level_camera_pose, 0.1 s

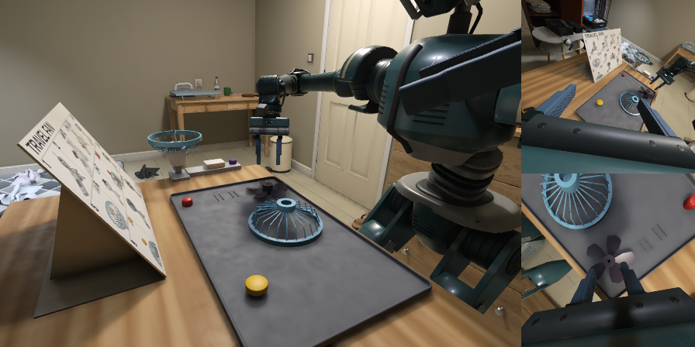R 26 261 781, 0 96 -29, -100 1 3, 44. L 142 14 252, -74 44 52, 54 -9 84, 110. Base. Camera 362, 1 36 93, 100 -2 0
R507565445500596471400501503044 L535503313426544552554491584110 B500500500

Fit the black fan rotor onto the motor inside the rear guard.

R507568445
